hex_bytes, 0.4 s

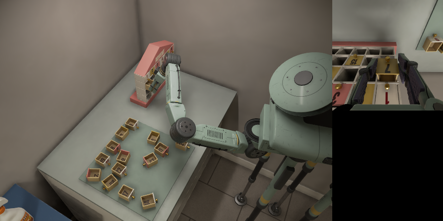R -72 1077 1091, -37 91 20, -48 0 -87, 49. Base. Camera 1255, -1 76 65, 100 1 0

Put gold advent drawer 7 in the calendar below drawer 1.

72C7F7877800800800AA7800800800
